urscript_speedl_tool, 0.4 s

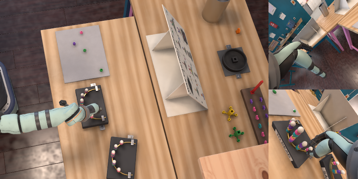R -10 1802 618, 0 100 0, 84 0 54, 19, tips 12 22 105, 20 54 106, 6 54 106. L -310 1559 1345, 0 100 0, -94 0 -34, 81, tips 13 10 103, 18 -89 104, 3 -90 105. Base. Camera 1874, 9 92 38, 100 -9 0

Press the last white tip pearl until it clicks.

speedl(in_tool([-0.002, -0.002, -0.012, 0.00, 0.00, 0.00]), a=5) # right
rq_move(199) # right
set_thumb([0.000, 0.004, -0.001]) # right
set_index([0.000, 0.000, 0.000]) # right
set_middle([0.000, -0.002, -0.003]) # right
speedl(in_tool([0.000, 0.000, 0.000, 0.00, 0.00, 0.00]), a=5) # left
rq_move(0) # left
set_thumb([0.000, 0.000, 0.000]) # left
set_index([0.000, 0.000, 0.000]) # left
set_middle([0.000, 0.000, 0.000]) # left
set_base([0.000, 0.000, 0.000])
